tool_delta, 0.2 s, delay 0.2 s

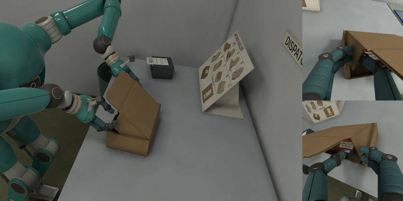R -69 595 711, 68 59 42, 18 43 -89, 30, tips 0 -24 146, 12 23 146, -12 23 147. L 13 618 921, 67 62 -41, -36 -21 -91, 0, tips 0 10 145, 12 -6 146, -12 -7 147. Base. Camera 1537, 7 58 81, 99 -12 0

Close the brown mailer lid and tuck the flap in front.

R500509479517490508501t500500500i500500500m500500500 L500500501500500500500t500493497i500503499m500509496 B500500500
